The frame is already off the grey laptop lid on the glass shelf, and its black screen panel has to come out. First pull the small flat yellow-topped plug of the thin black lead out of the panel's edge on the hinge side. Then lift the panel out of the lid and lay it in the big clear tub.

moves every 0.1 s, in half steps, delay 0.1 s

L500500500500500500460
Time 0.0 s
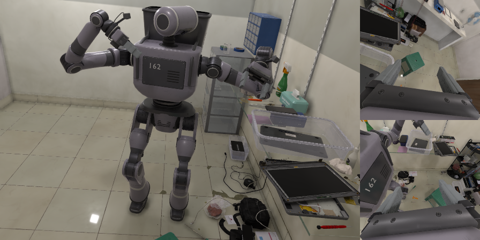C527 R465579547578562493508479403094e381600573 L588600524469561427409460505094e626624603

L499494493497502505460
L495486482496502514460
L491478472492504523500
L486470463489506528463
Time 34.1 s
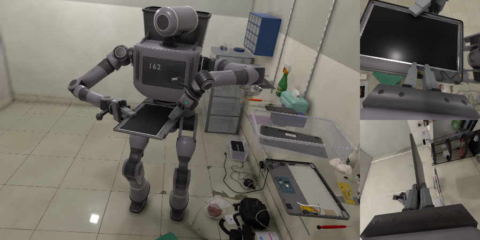C527 R465635512569491428510599497010e376643602 L505631511448584515526499596021e592587545

hold
L499494502
L499486502
L498482499501498498500
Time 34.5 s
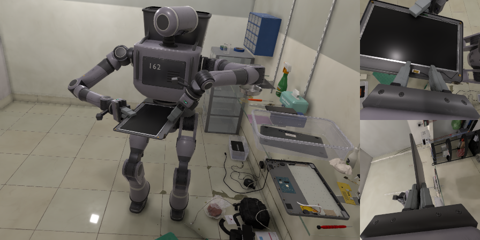C527 R465635512569491428510599497010e376643602 L505631511448584515526499596048e592586545

L497480496502494496500
L495486496504490495500
L495492496505484494500
L494498493506480492500
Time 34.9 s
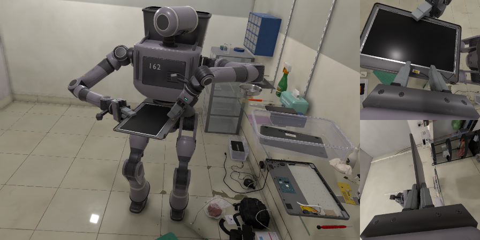C527 R465635512569491428510599497010e376643602 L504627511450585514523498597048e591584545

L493498490505476489500e487474500
L494498489506474487500e483474499
L494498489506470487500
L493502488509468486500
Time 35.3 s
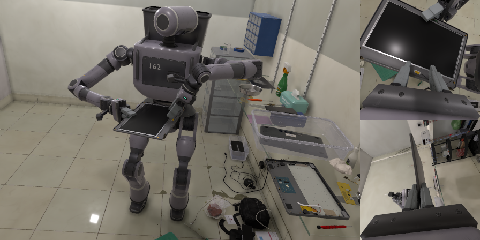C527 R465635512569491428510599497010e376643602 L503626509454588510506492600048e588580544

L492502489509468486500
L492502489507468485500
L493502488507468485500
L493502488509466485500
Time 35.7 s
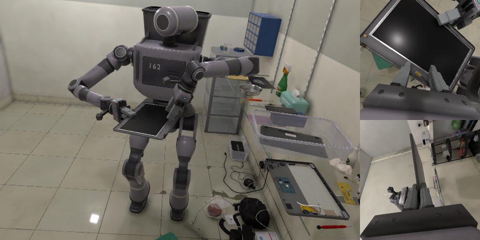C527 R465635512569491428510599497010e376643602 L501627507461592505482487597048e583576543

L493502488509466485500
L492504489508468484500
L492502489507468485500
L493502490509466486500
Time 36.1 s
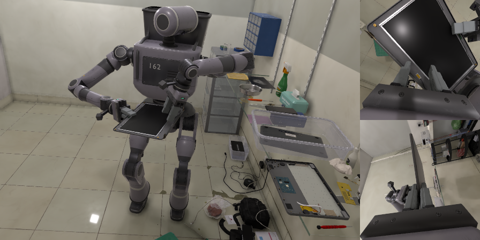C527 R465635512569491428510599497010e376643602 L500627504471596503457484589048e576573542

L493502490509466486500
L492502489507468485500
L492502489508468484500e456486499
L493502490509468486500e456486499
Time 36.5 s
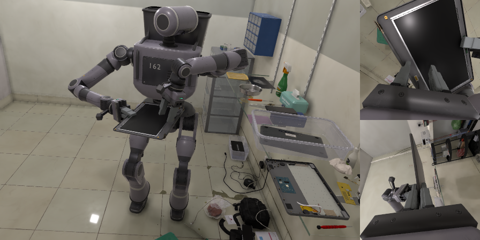C527 R465635512569491428510599497010e376643602 L498628502480598503436485575048e568570541

L493502490509470486500e459494498
L493502492508472488500
L494502493506474487500
L496502494505478489500
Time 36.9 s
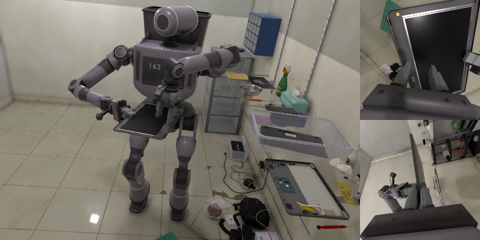C527 R465635512569491428510599497010e376643602 L496628500489599506419488558048e559569541

L495500496504482491500
L495500496503484493500
L497500496503486495500
L498500499502490496500
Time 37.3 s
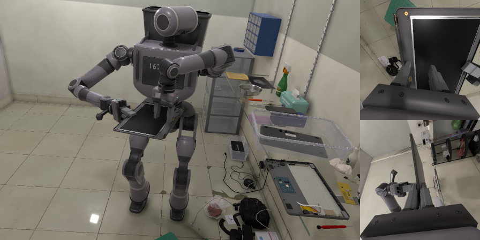C527 R465635512569491428510599497010e376643602 L495628499495600508411492545048e553569540

L498500499
hold
hold
L504510500
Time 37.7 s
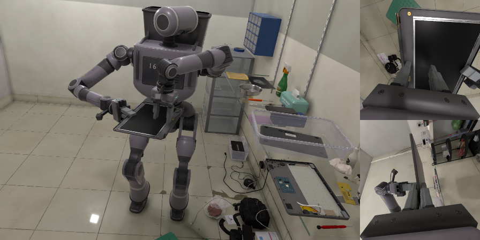C527 R465635512569491428510599497010e376643602 L495629498496600509409493541048e552569540

L504518500497502501500
L504522500
L500518500
L500514500
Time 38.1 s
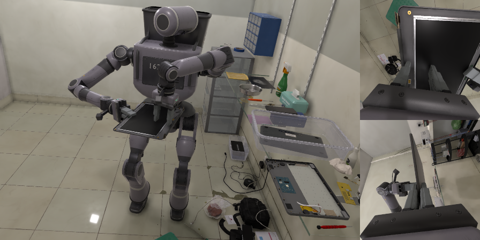C527 R465635512569491428510599497010e376643602 L496631498496600508409493542048e553570540

L497508501
L495504502
L492502503
R503494499498500495500 L489502504
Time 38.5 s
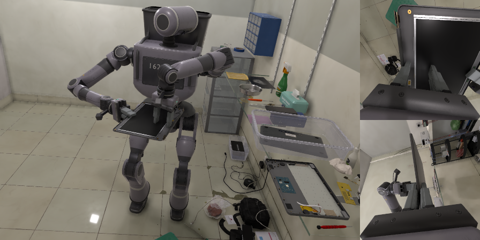C527 R465635512569492428510600498010e376642602 L495633498496600507409493542048e553571540

L487500505
L485500504
L487500505
L489502504
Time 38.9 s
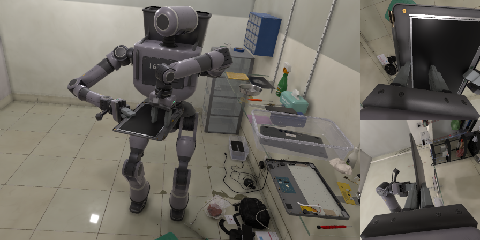C527 R465635511569491428510599498011e376643602 L493633499497600507409494542048e551571540

L491500505
L491496505501500503500
L494492504502500505500
L494490504
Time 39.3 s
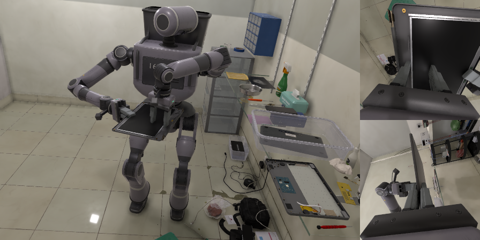C527 R464635512569491428510599497011e376643602 L492633499497600507409494541049e550571540

L494488504503502508500
L493484506500502513500
L493482506496500518500
R507498499 L493486506492498516500
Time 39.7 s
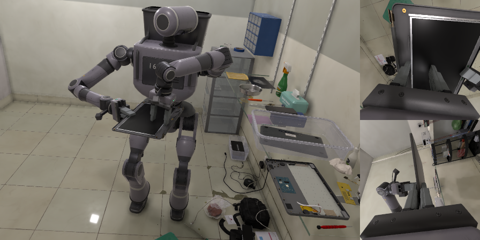C527 R464635512569490428511599497010e376644602 L492631499493599508409490541049e553571540

L492492503491498515500
L492494503489500515500
L494494504487498514500
L494494504487498514500
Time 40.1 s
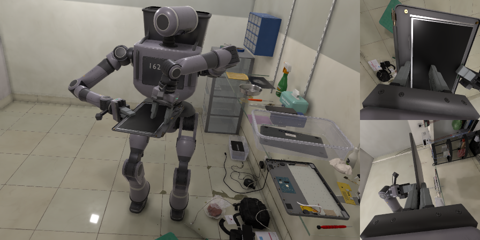C527 R464635511569490428511599497010e377644602 L492629499483599500410484541049e560568541

L494494504486498516500
L494496504486498516500
L494496504487496514500
L500496500487494514500e525486512
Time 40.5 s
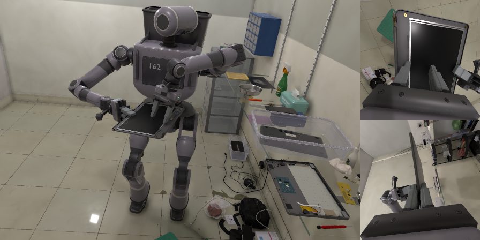C527 R465635512569490428511599497010e377644602 L491628499474596490411480541048e566566543

L500496500485494513500
L500498500486494511500
L498498499488492512500
L499498497489490510500
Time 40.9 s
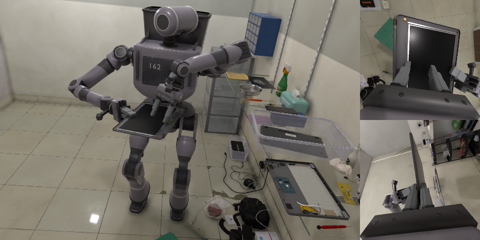C527 R465635511569490428511599497010e377644602 L491628499466592479411476539048e572564545

L500496500489490510500
L498498499489488510500
L498498499489488510500
L498498499490488511500
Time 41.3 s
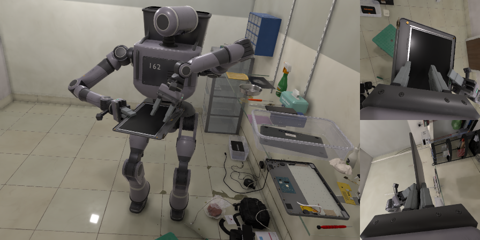C527 R465635511569490428511599497010e377644602 L491627499461587469410472534048e574561548

L498496499492488512500
L501496498498490514500
L501494498503494521500
L501494498507496528500
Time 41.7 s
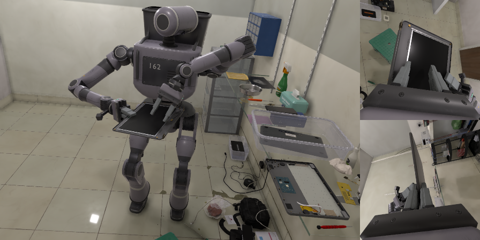C527 R465635511569490428511599497010e377644602 L490627499457581461410466528048e576559550

L500492500509498533500
L499492502511498534500
L502492501511498534500
L503492499511500534500
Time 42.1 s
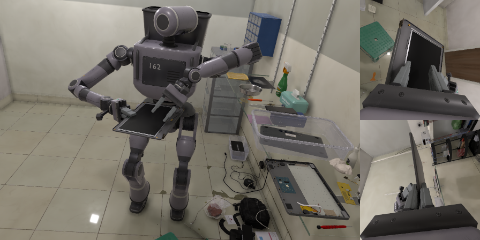C527 R465635511569490428511599497010e377644602 L491625498441572464420445524048e585566549

L503492499508500535500
L503494499508500535500
L502494501510500536500
L502494501510502536500
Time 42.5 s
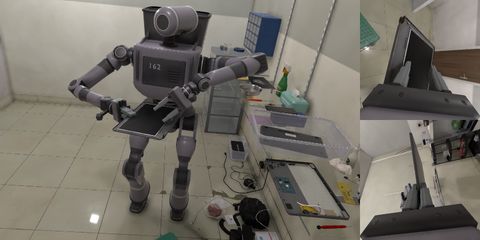C527 R465635511569490428511599497010e377644602 L491624498425558469436426519048e595577549

L504492500510502536500
L505492498511500534500
L505494498509500533500
L504494500507500532500
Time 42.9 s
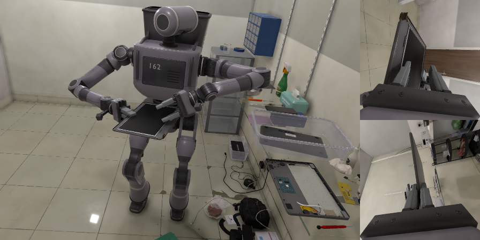C527 R465635511569491428511599497010e377644602 L492622498412539473456411512048e602593550

L505496498507500528500
L503496499507500523500
L503496499505500518500
L502498501502500510500
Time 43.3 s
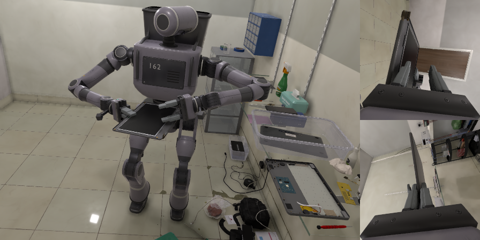C527 R465635511569490428511599497010e377644602 L493622498406522474475403507048e604607552

hold
hold
hold
hold
L499500502497502492500
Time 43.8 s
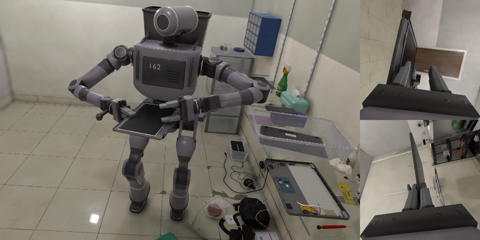C527 R465635511569490428511599497010e377644602 L494622498405519474479402506048e605610553

L497502501495504482500
L497504501495504473500
L497506501493504468500
L499506502492504465500
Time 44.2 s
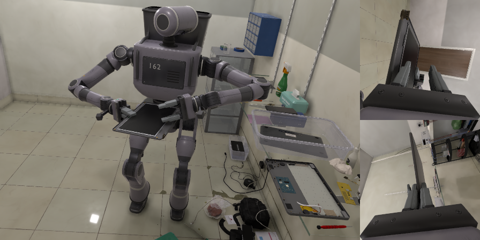C527 R465635511569490428511599497010e377644602 L493622498407528476469405509048e604603551

L499508502491504463500
L500508500491504463500
L500506500491504463500
L502506501492506461500e467438491
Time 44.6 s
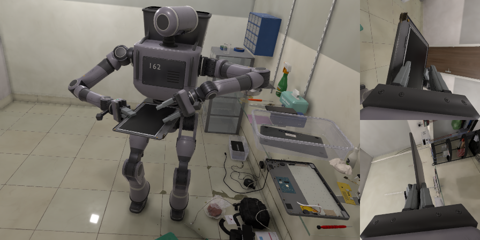C527 R465635511569490428511599497010e377644602 L493623498416550476446417517048e600589549

L502504501494506462500
L502504501495508463500
L503506499498508462500
L502506501500510462500
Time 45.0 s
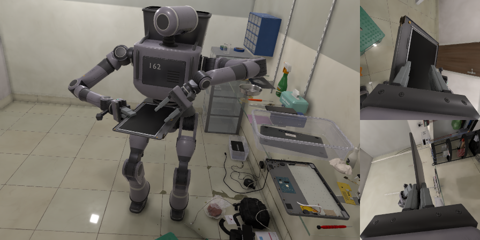C527 R465635511569490428511599497010e377644602 L493624498432569477427436523048e592578547

L504506502502510463500
L504508502504512462500
L504506500506512463500
L504506500510514465500
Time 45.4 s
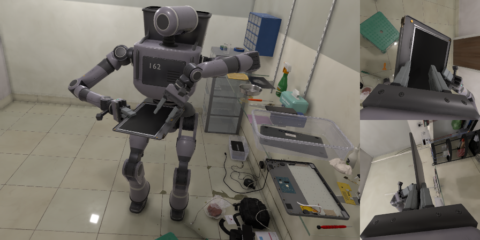C527 R465635511569490428511599497010e377644602 L494626498452586482414458529048e582572544

L506506501513514467500
L506508501515514467500
L504508500517512468500
L504506500516512470500
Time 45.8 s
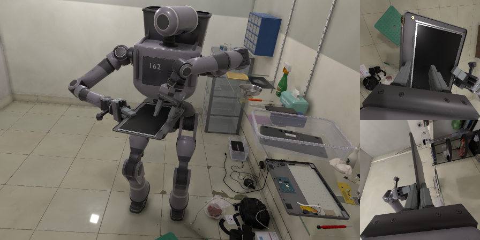C527 R465635511569490428511599497010e377644602 L495627498473596494409477535048e569570541

L506504501514510474500
L504504500510508478500
L503502499507506485500
L502500501503504493500
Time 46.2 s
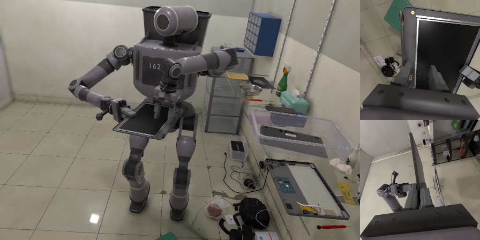C527 R465635511569490428511599497010e377644602 L496628498492600506409491540048e557571540

hold
hold
L500500500500500500500
L498502499
L496510500500502500500
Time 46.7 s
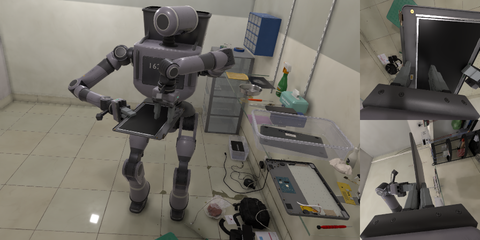C527 R465635511569490428511599497010e377644602 L496628498496600508409493542048e554571539

L494518499
L496522500500502500500
L500518500
L500512500
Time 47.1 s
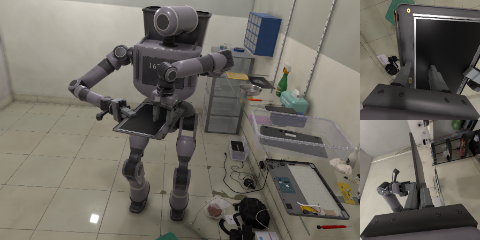C527 R465635511569491428511599497010e377644602 L495632498496600508410493543048e554573539

L500508500
L496504503
L492502503
L489502504
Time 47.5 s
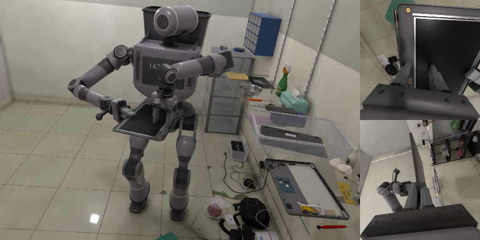C527 R465635511569492428510599498010e376643602 L495633498496600508410493543048e554574539

L487502505
L487502505
L485500504
L487502505
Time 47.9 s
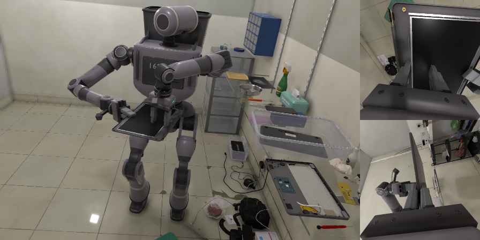C527 R465635511569492428510599498011e376643602 L493634499497600507410494543049e552574539

hold
hold
L493500506
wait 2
L493498506
L491496505
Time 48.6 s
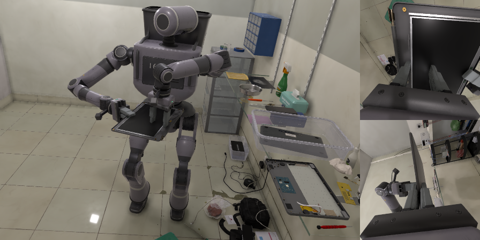C527 R464635512569491428510599498011e376643602 L492634499497600507410495542049e551574539

L491494505503502504500
L491494505
L493492506504502506500
L492488507503502508500
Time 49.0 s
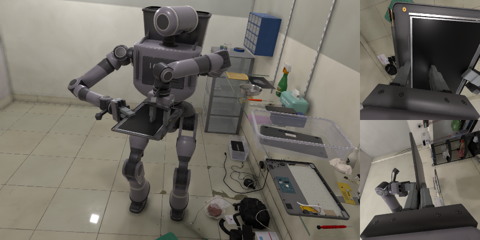C527 R464635512568491428510599497010e376643602 L492633499497600508410494542049e550574539

L492486507500502513500
L490484507498500519500
hold
hold
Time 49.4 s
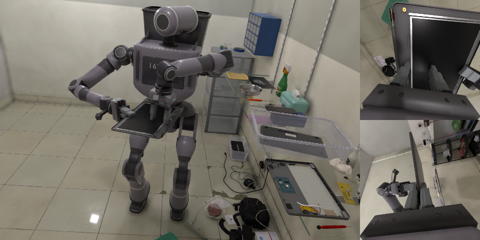C527 R464635512569490428511599497010e376644603 L492630499490599507410488542050e555573539

L490496507500502504500
hold
L493498506
hold
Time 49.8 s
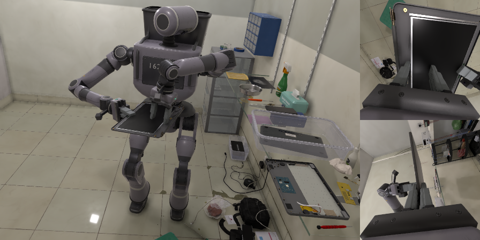C527 R464635512569490428511599497010e377644603 L492630499488599506410487542050e556572539

hold
L492496507499502506500e507492503
L492494507495500511500
L491492505491500514500
L491492505491500515500
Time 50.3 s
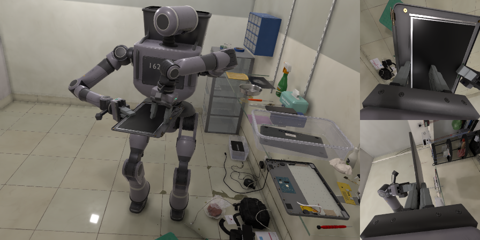C527 R464635512569490428511599497010e377644603 L492629499486599504410486542050e558571539

L491490505489498515500
L493492506489498515500
L493494506489498515500
L491494505487496514500
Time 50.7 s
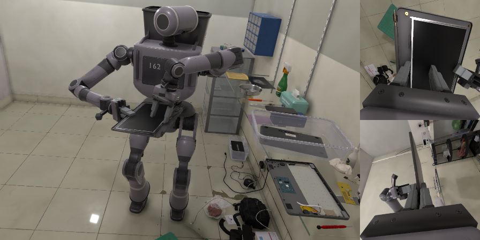C527 R464635512569490428511599497010e377644603 L492628499477597495411482541049e564569541

L491494505487496514500
L493494506487496514500
L496496503487496514500
L500496500488494512500
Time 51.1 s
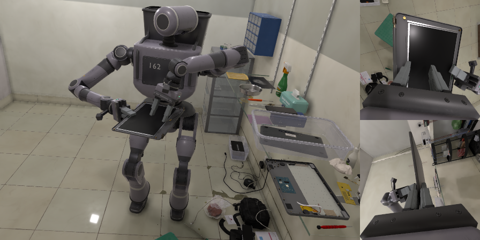C527 R465635512569490428511599497010e377644602 L491627499469594484411478540048e570568543

L498498499489492510500
L498498499489490510500
L498496499489490510500
L498496499489490510500
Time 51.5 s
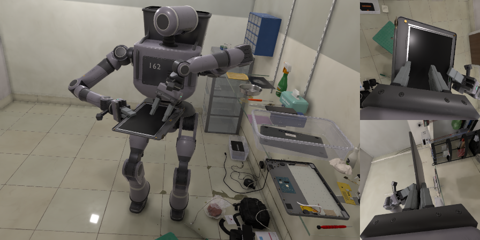C527 R465635511569490428511599497010e377644602 L490627499463589475411474538048e575566544

L499498497490490511500
L499498497492488512500e510488511
L501496498494488513500
L500496500496490514500
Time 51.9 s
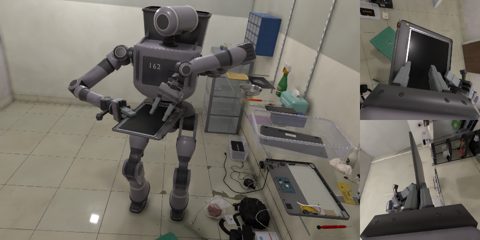C527 R465635511569490428511599497010e377644602 L490626499458584465411469532048e577565546

L500496500500494513500
L500496500503498512500
L500498500502500510500
hold
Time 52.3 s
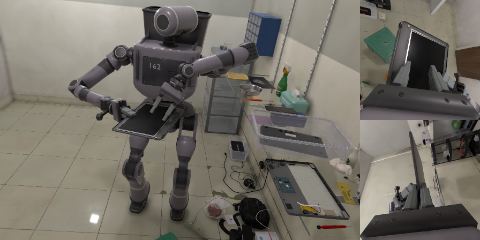C527 R465635511569490428511599497010e377644602 L490625498452580463412461528048e580565547

hold
hold
L502500501505502494500
L504502500511506485500
